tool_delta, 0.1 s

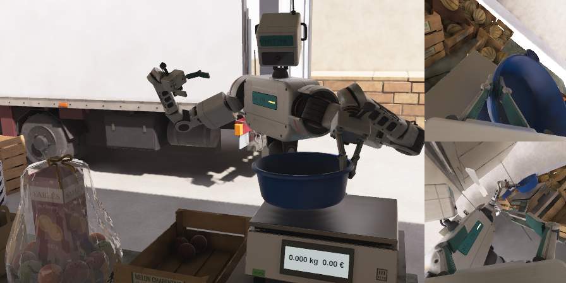R -69 235 2010, 74 7 -67, -63 42 -65, 144. L 352 379 1191, -24 61 -75, -95 -29 7, 10. Camera 657, -1 24 97, 100 3 0

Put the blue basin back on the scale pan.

R500500500500500500501 L487482514500500499491
